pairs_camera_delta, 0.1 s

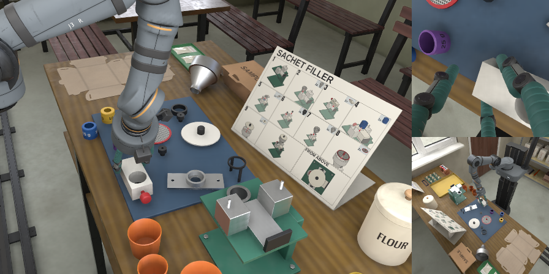R -200 59 978, -26 44 86, 96 25 16, 61. Base. Camera 710, 7 -80 -60

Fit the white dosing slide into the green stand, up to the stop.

position x=+10 y=-23 z=-28 rotation rx=+0.0 ry=-2.0 rz=-5.0 grip=-10 | base forward=+0 left=+0 turn_left=+0.0
